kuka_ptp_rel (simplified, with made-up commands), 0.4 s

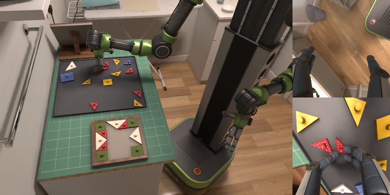R joints 38 15 86 -41 -100 -95, 408 -569 33, 0 0 -100, 65 76 0, 10, tips 0 -14 146, 12 13 147, -12 13 146. L joints -10 -43 135 0 -109 28, 213 239 21, 36 24 -90, -89 -20 -41, 126, tips 0 75 145, 12 -74 147, -12 -74 147. Torso joints 658. Base. Camera 895 369 870, -47 -50 -73, -76 64 5

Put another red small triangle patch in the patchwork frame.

R: GRIP(0.0)
R: SET_thumb({thumb_x 0.0, thumb_y 4.7, thumb_z -0.1})
R: SET_index({index_x 0.0, index_y -5.0, index_z -0.1})
R: SET_middle({middle_x 0.0, middle_y -4.3, middle_z -0.2})
